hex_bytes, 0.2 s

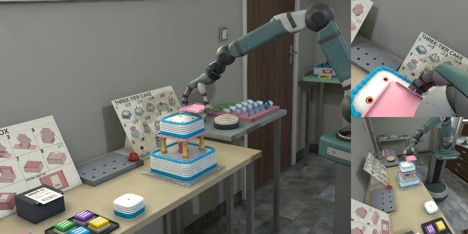R 59 379 1620, -15 97 -19, -74 1 67, 96, tips 15 -15 122, 21 97 125, 4 98 125. Base. Camera 1413, -1 25 97, 100 5 0

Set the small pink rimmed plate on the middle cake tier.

84E9028188008008002567F18038028047F880E800800800800800800
